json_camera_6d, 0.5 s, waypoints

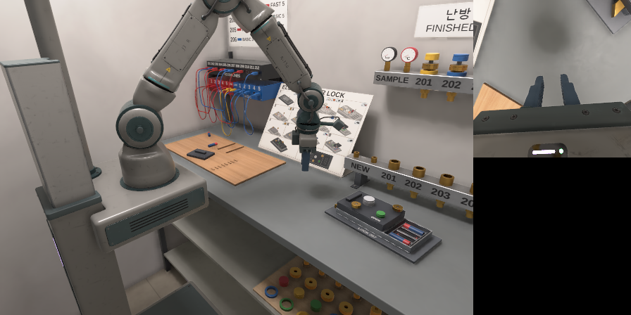R 218 22 943, 5 85 52, -14 52 -84, 27. Base. Camera 511, -5 -92 -40
{"arm": {"position": [0.218, 0.022, 0.943], "rotation": [0.989, 0.028, -0.149, -0.141, 0.521, -0.842], "gripper": 0.027}, "base": [0.000, 0.000, 0.000]}

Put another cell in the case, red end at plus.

{"arm": {"position": [0.108, -0.041, 1.098], "rotation": [0.936, -0.246, 0.252, 0.348, 0.529, -0.774], "gripper": 0.027}, "base": [0.000, 0.000, 0.000]}
